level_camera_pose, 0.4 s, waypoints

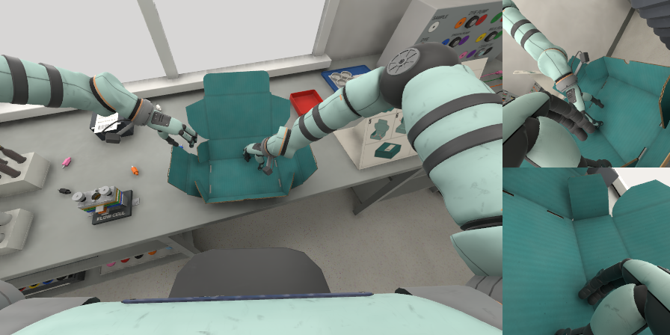R 11 582 388, 0 100 0, -78 0 63, 42, tips 17 11 105, 17 64 105, 3 68 105. L -193 434 354, 11 99 11, -99 10 6, 33, tips 13 -16 104, 17 -62 105, 4 -62 105. Base. Head -1 55. Camera 597, 0 85 53, 100 0 0
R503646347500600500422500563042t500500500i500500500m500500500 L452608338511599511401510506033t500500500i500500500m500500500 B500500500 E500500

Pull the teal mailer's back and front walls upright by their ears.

R503648347500600500422500563017t497515498i500492500m501493499 L455608343513598515401512510023t501491499i500507499m500503499
